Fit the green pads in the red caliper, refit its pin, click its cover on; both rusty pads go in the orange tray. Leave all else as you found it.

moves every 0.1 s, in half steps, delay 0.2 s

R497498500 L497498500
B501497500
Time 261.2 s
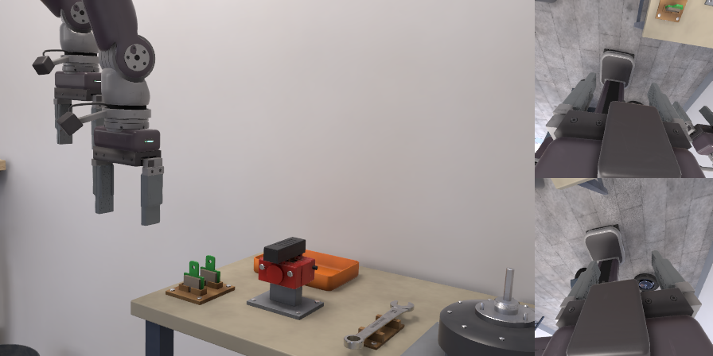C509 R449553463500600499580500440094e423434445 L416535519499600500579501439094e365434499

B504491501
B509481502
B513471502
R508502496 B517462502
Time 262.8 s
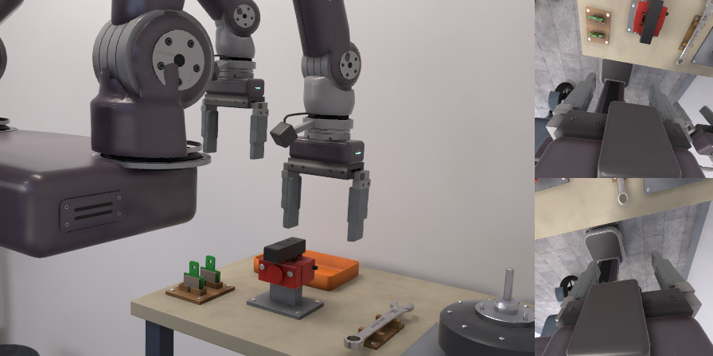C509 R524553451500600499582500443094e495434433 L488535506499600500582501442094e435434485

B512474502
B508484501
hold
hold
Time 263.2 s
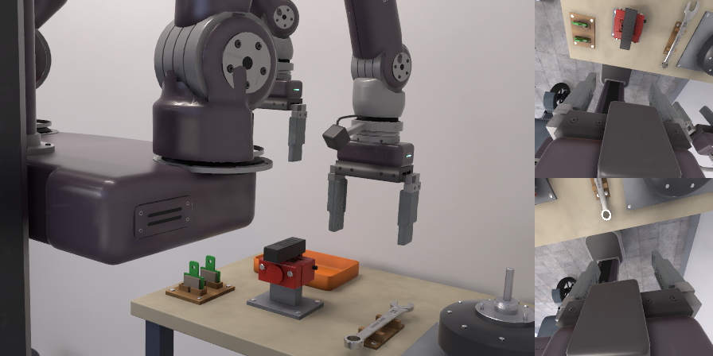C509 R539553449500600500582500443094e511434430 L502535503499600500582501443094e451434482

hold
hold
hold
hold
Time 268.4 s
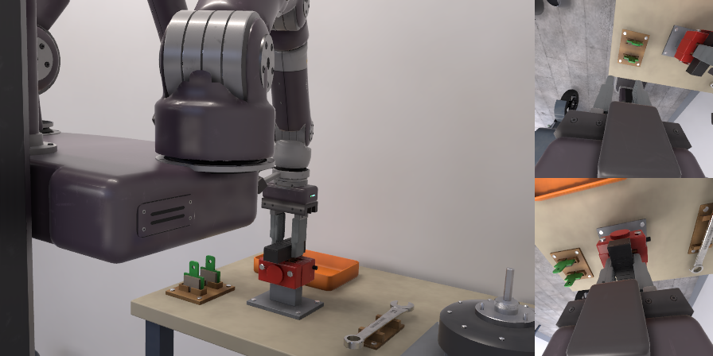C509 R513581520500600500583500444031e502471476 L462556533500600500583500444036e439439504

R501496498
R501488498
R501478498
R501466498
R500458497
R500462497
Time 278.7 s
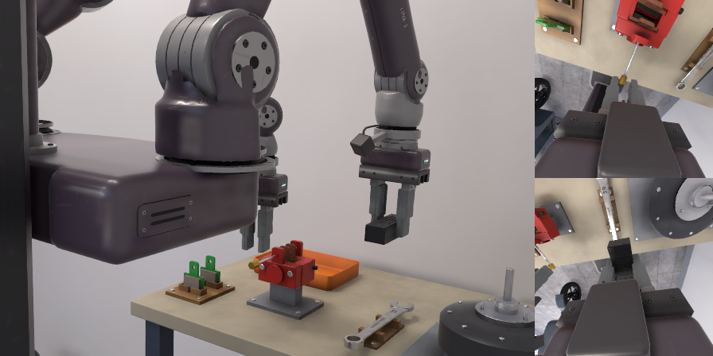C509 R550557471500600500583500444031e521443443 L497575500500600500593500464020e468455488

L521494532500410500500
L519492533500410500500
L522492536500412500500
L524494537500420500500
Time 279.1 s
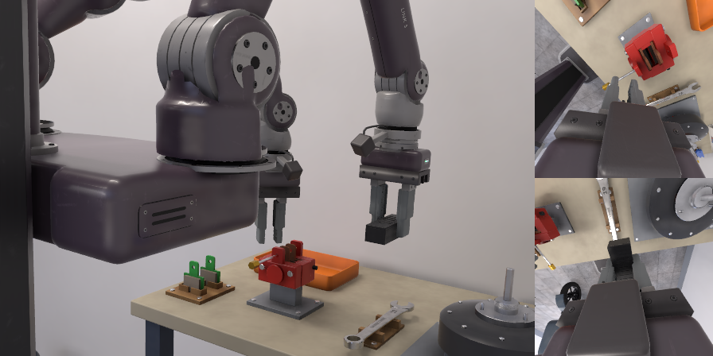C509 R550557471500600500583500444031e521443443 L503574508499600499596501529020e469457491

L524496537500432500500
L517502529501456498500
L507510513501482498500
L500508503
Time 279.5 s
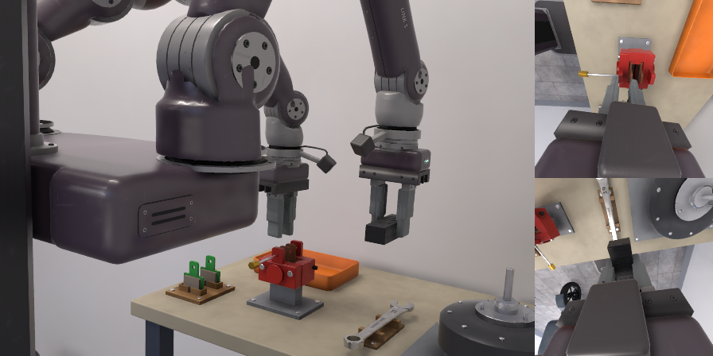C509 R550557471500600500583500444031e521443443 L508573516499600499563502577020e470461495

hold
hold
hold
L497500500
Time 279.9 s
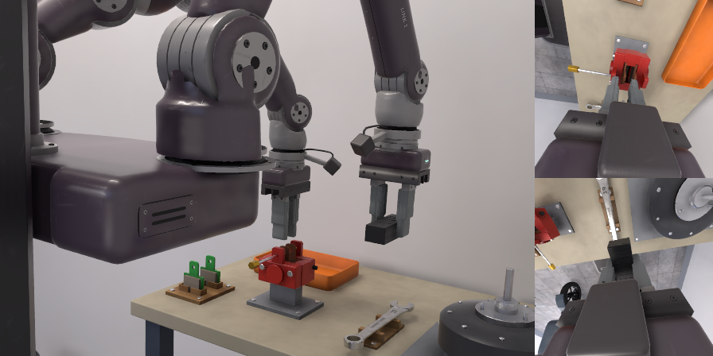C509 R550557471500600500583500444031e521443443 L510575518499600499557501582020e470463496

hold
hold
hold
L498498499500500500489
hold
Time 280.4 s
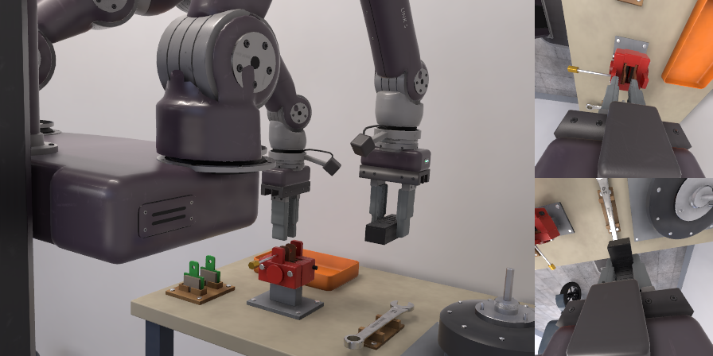C509 R550557471500600500583500444031e521443443 L509575518499600499557501582020e470463496

hold
hold
L498500499
L500510500
L501520498
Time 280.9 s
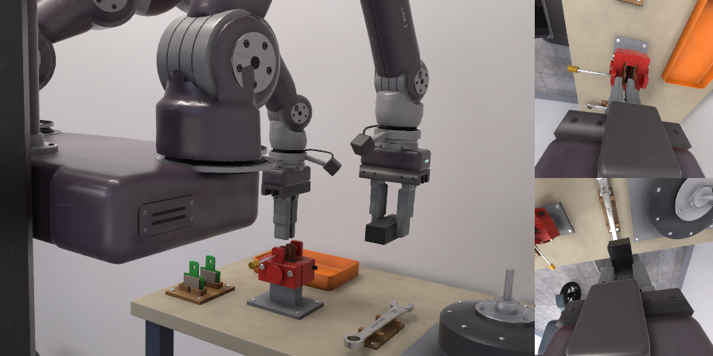C509 R550557471500600500583500444031e521443443 L510575518499600499557501582009e470463496

L501528498
L498528499
L498522499
L498516499
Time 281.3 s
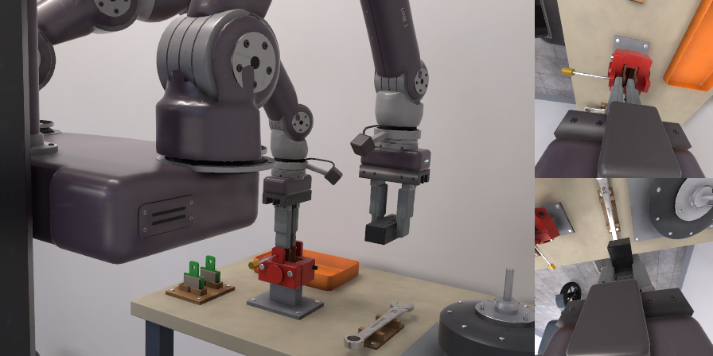C509 R550557471500600500583500444031e521443443 L510580518499600499557501582009e472467497

hold
hold
hold
hold
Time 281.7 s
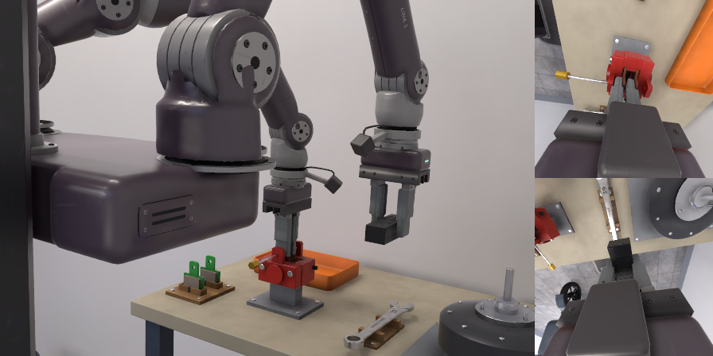C509 R550557471500600500583500444031e521443443 L510583518499600499557501582009e473470497

L497498500500500500491
hold
hold
L499488502
L497474500
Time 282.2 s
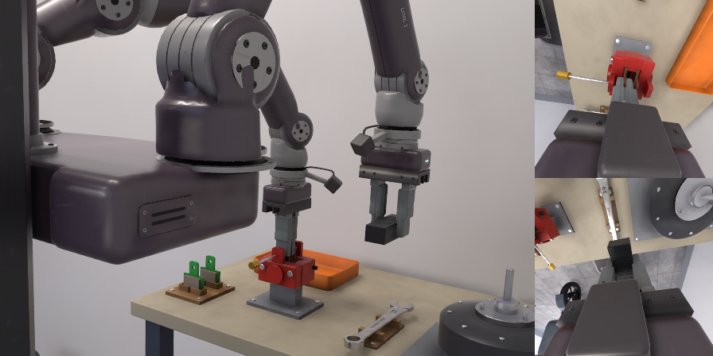C509 R550557471500600500583500444031e521443443 L510583518499600499557501582004e473470497

L497452500
L497432500
L497418500
L497396503
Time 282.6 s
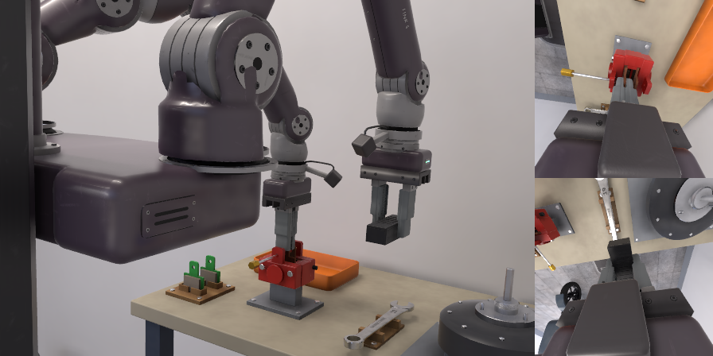C509 R550558471500600500583500444031e521443443 L510579518499600499557502582004e472467497

L498406522504502498500
L501444547506502492500
L509484582515504481500
L512510610524508470500
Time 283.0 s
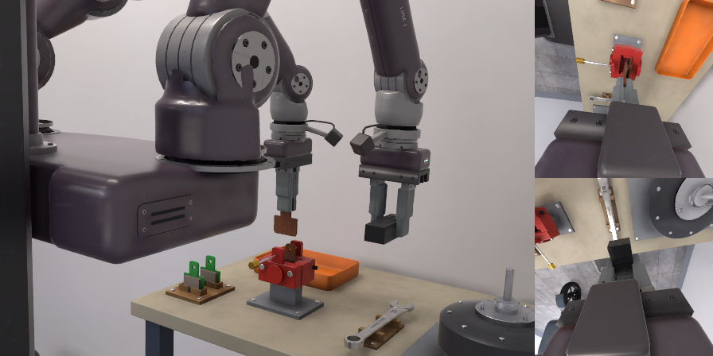C509 R550557471500600500583500444031e521443443 L510561521501600501558498582004e466455495

L513532615534510464500
L512544610541510461500
L506542582535508469500
L505534555528506478500
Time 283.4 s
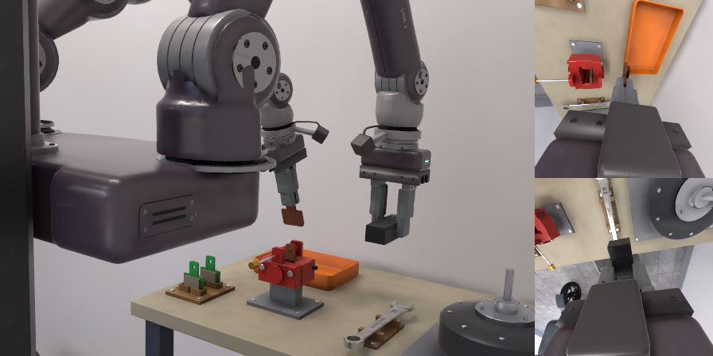C509 R550558471500600500583500444031e521443443 L514565543524595519559470575004e462457502

L505530542523504485500
L504530539520504485500
L503532538521502486500
L503540544524502486500
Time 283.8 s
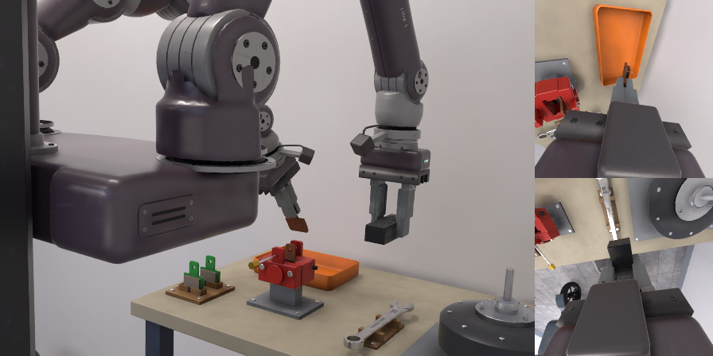C509 R550557471500600500583500444031e521443443 L515572556539585534556448565004e461466508

L504550552524502486500
L503556551523502488500
L500554538516502493500
L498554524509502495500
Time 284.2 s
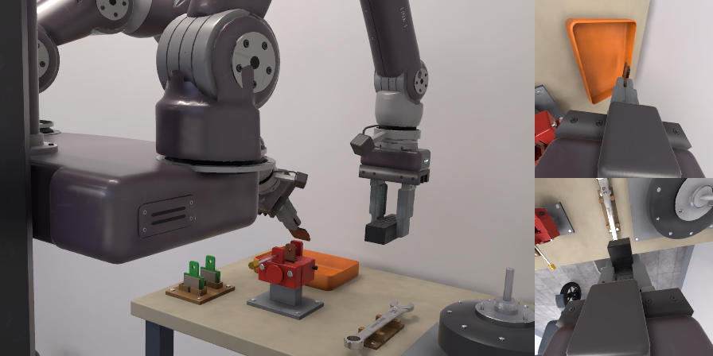C509 R550557471500600500583500444031e521443443 L517584567548573548551432553004e462482513

L498554512
L497550503
L497538500
L497524497
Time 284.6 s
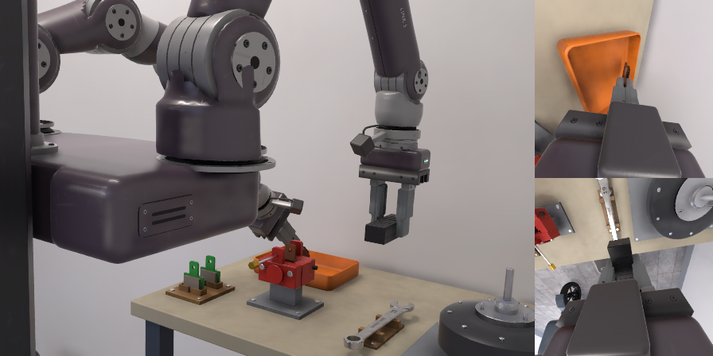C509 R550557471500600500583500444031e521443443 L517594571550570550550429550004e462492515

Re503502503 Le440582437
Le413630410
Le429600425
Le460568457
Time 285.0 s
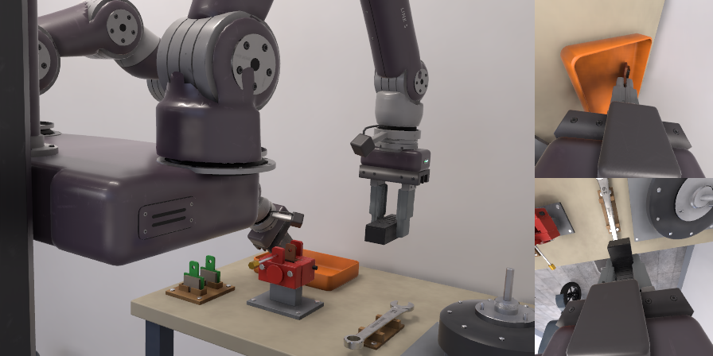C509 R550558471500600500583500444031e521443443 L518600572550570550549429550004e460502514

Le476560473
Le476558473
Le476558473
hold
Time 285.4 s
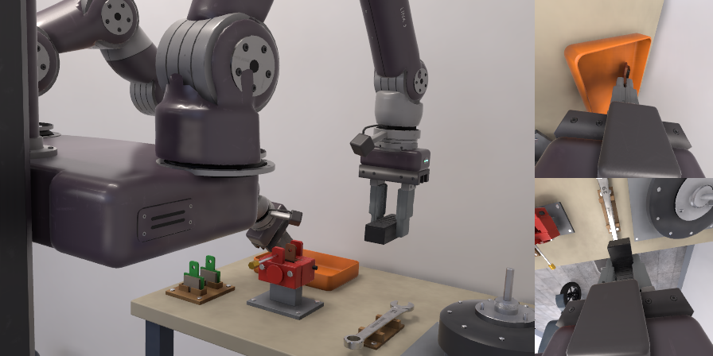C509 R550557471500600500583500444031e521443443 L517599571550570550550429550004e454507508

hold
L495488496
hold
hold
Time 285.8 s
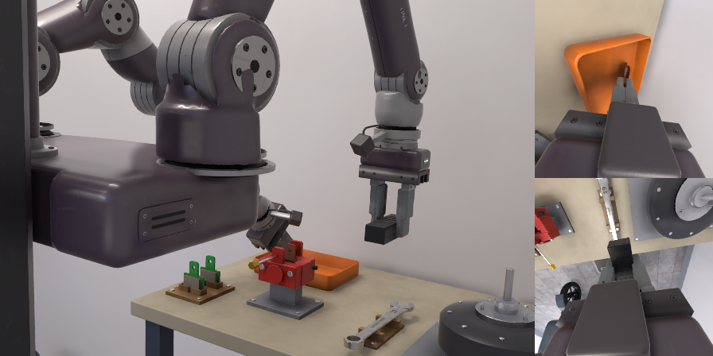C509 R550557471500600500583500444031e521443443 L517598571550570550550429550004e454507508

hold
L498496499
L502506501500500500516
hold
L498502499
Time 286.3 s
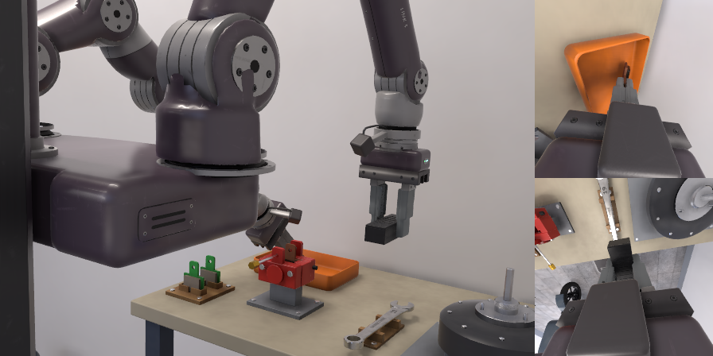C509 R550557471500600500583500444031e521443443 L516597571550570550550429550004e454506508

hold
hold
L494494495
L489488488500498500500
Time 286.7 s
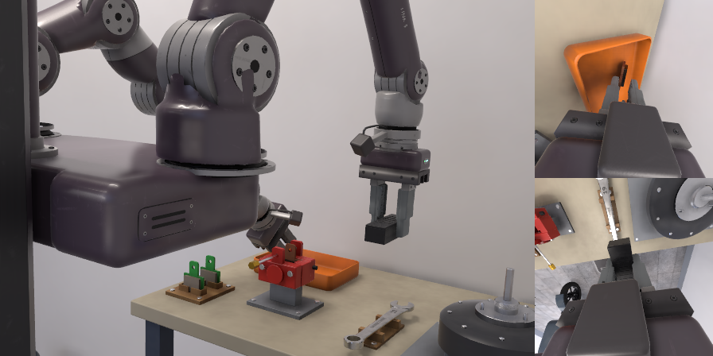C509 R550557471500600500583500444031e521443443 L517599571550570550550429550020e454507508

L481470479
L473450470497498500500
L464432466485496509500
Re500502500 L457426461475492518500e491392492
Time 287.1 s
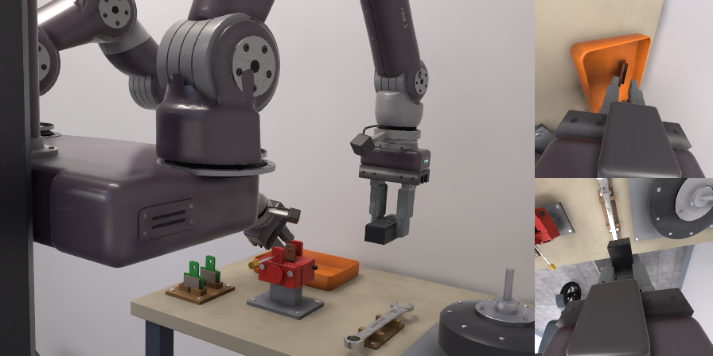C509 R550558471500600500583500444031e521443443 L515596569550570551549429550020e453503507

L458442463472492522500
L459466467472494522500
L460480470475496521500
L451482468474494523500
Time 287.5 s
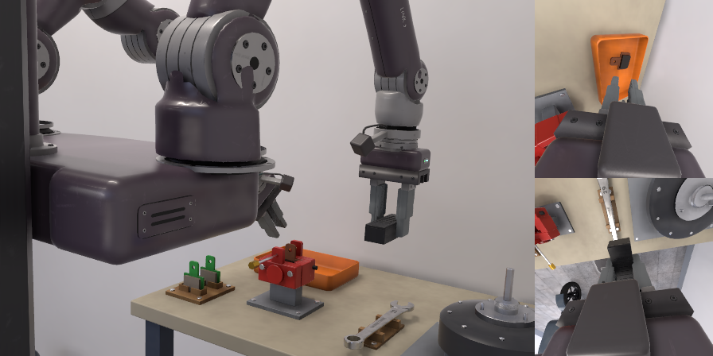C509 R550557471500600500583500444031e521443443 L507582561541581542553442562020e451482505

L428490455468492531500
L411498444461490536500
L402506440461490536500
L404512441465492531500
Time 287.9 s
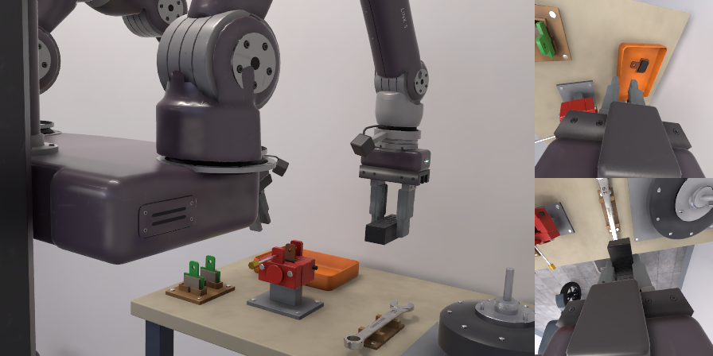C509 R550558471500600500583500444031e521443443 L496579554524594526558465573020e450472506

L421518452474494523500
L440524462483496515500
L466526478491498508500
L486520492
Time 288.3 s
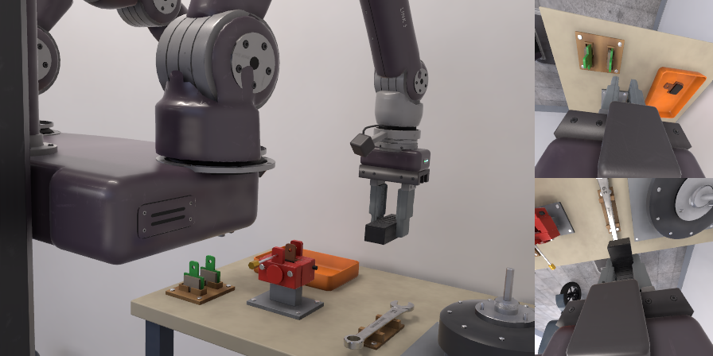C509 R550557471500600500583500444031e521443443 L478581542503600503558496582020e447469507

L497510497
hold
hold
hold
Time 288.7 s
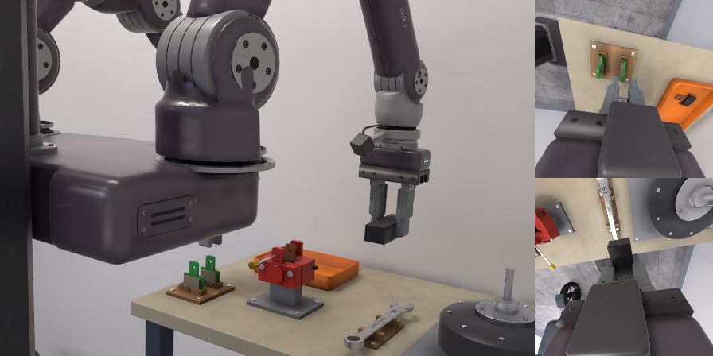C509 R550557471500600500583500444031e521443443 L473586540499600499557501582020e447471509

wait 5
L500508497
L501520496
L501532496502500501500
L500536497
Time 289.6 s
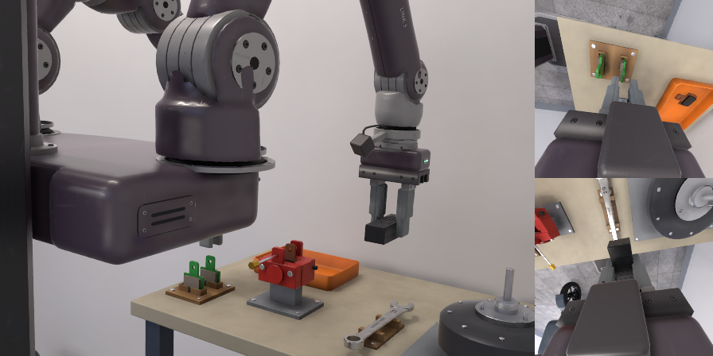C509 R550557471500600500583500444031e521443443 L473587540499600499557501582020e447472509

L500530497
L498520499
L498510499
hold
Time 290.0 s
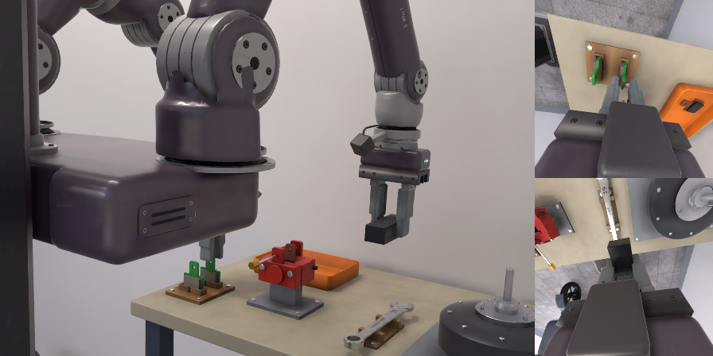C509 R550557471500600500583500444031e521443443 L474594539498600500557501582020e449478510

hold
hold
hold
L498498499500500500480
hold
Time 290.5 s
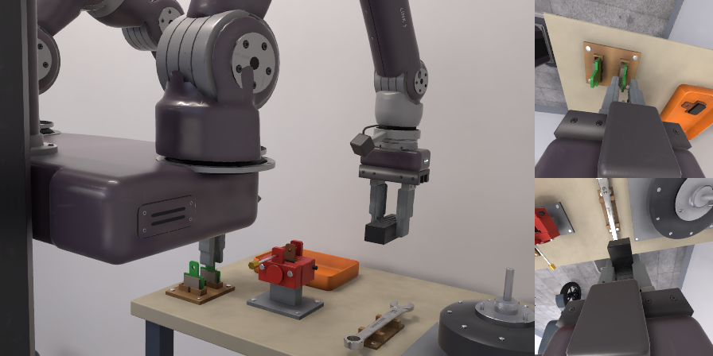C509 R550557471500600500583500444031e521443443 L474595539499600500557501582020e450479510

hold
hold
L498496499
L498486499
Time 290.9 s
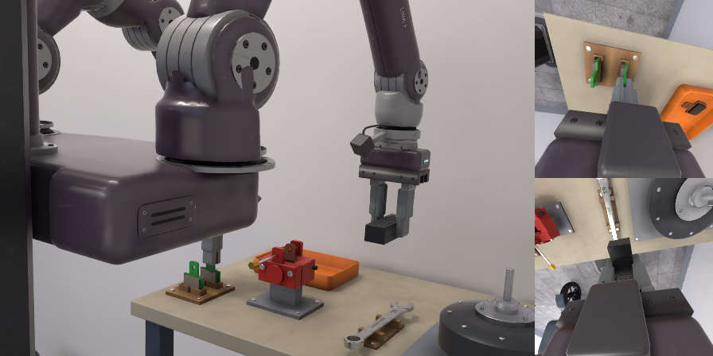C509 R550557471500600500583500444031e521443443 L474595539499600500557501582004e450479510

L498470499
L498446499
L497422497
L502408494
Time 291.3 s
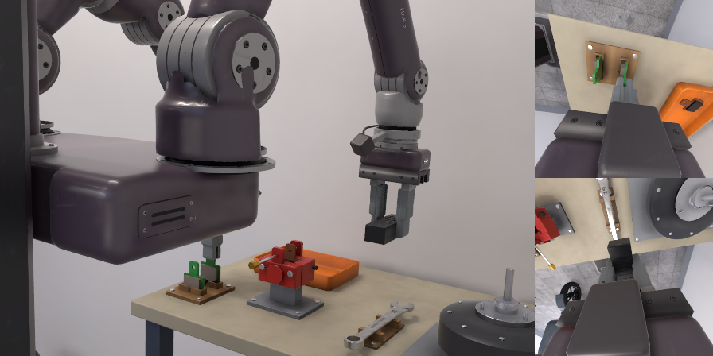C509 R550557471500600500583500444031e521443443 L474591539499600500557501582004e449476509

L509406492500504500500
L520418485499532502500
L529438480497564500500
L536454478497586500500
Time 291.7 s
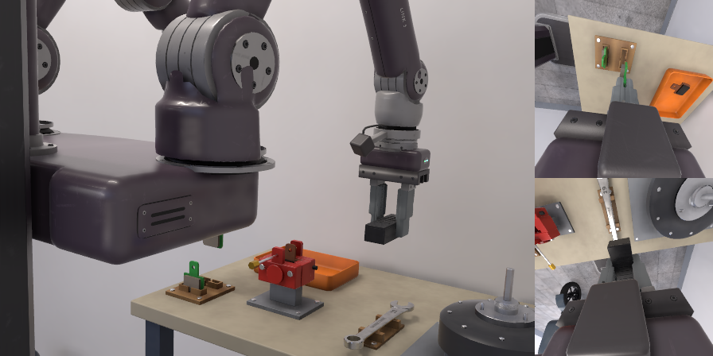C509 R550557471500600500583500444031e521443443 L475573538499600501560500580004e446463505

L534470476500592500500
L533476478500596500500
L529480480500594500500
L529482483500594500500
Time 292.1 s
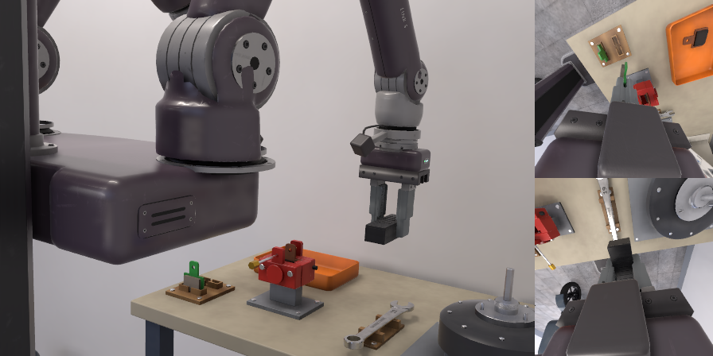C509 R550557471500600500583500444031e521443443 L483564534499600500596501529004e447457500

L528484481499594502500
L528486481499596502500
L527488483498594499500
L528490481498594499500
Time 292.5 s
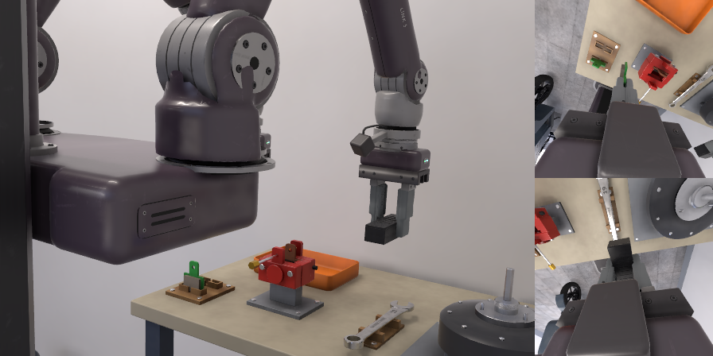C509 R550557471500600500583500444031e521443443 L489561530498600500592502460004e450456497

L528490481500594500500
L531492481500594500500
Re503500503 L532494479500594500500e514512488
L533494478500596500500
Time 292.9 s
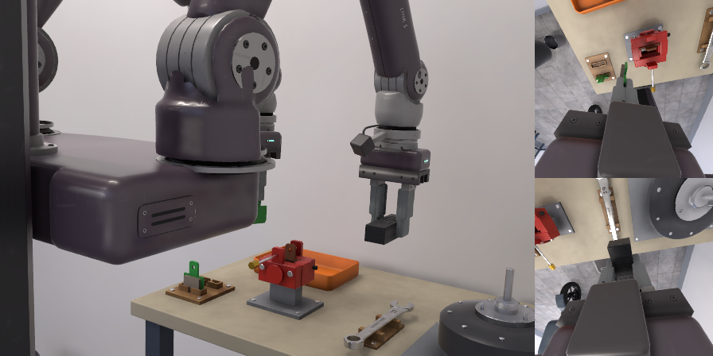C509 R550557471500600500583500444031e521443443 L496559526499600500545501411004e453455495

L534496476500596500500
L540500473498592499500
L543508473498586499500
L533522481500558500500
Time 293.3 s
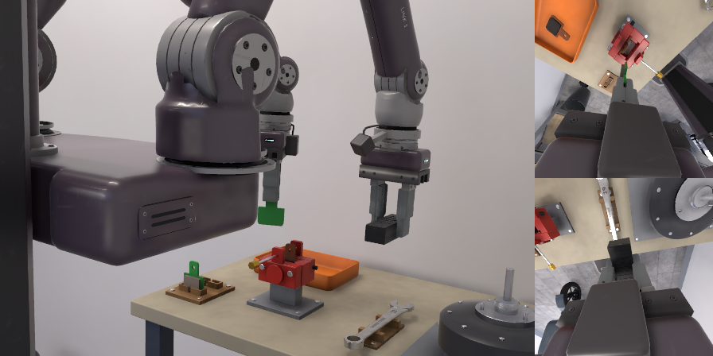C509 R550557471500600500583500444031e521443443 L504558521499600500476500403004e457458493

L520536488501528498500
L508546493
L500546497
L497536500
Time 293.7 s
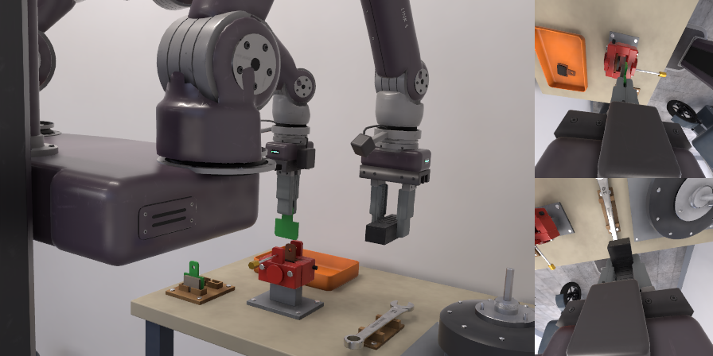C509 R550558471500600500583500444031e521443443 L510565518499600500443499418004e462463491

L497524500
L497512497500500500500
hold
hold
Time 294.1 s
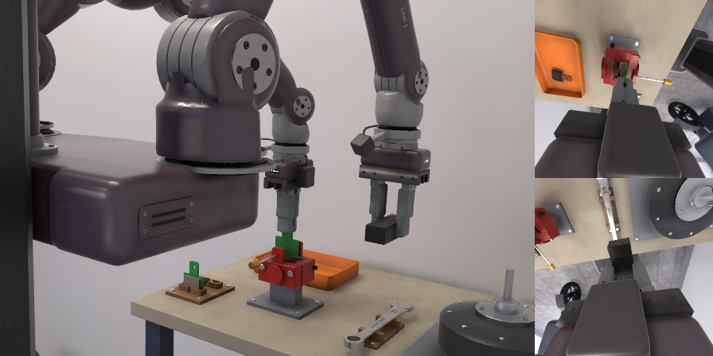C509 R550557471500600500583500444031e521443443 L510572518499600500443499418004e465468492

hold
L497498500
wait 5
L496498499
hold
hold
hold
L494500501
L490504502498500499500
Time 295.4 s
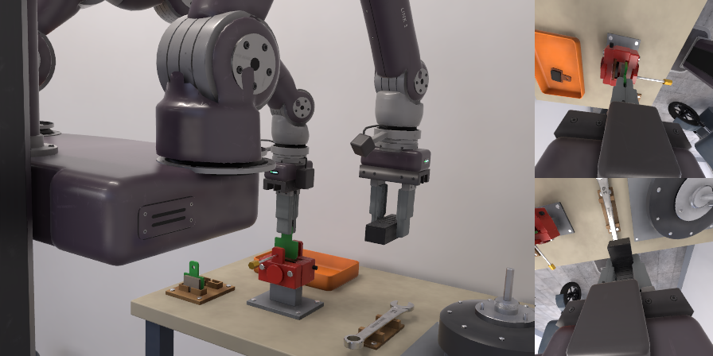C509 R550557471500600500583500444031e521443443 L510572518499600500443499418004e465468493

L490506502
L494508501
L497506497
L497502495
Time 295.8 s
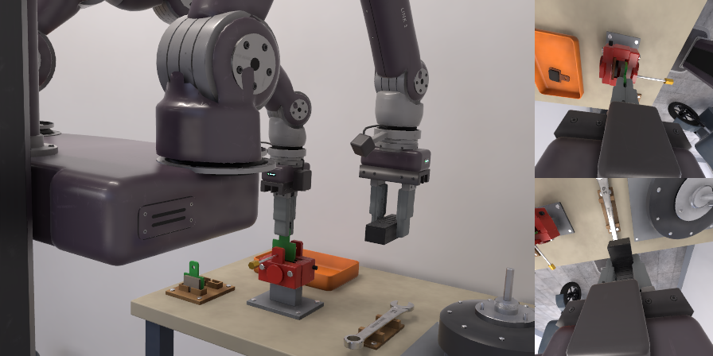C509 R550557471500600500583500444031e521443443 L509574518499600499443499418004e464469493

L495498493
L492500494
L494504495
L494506495
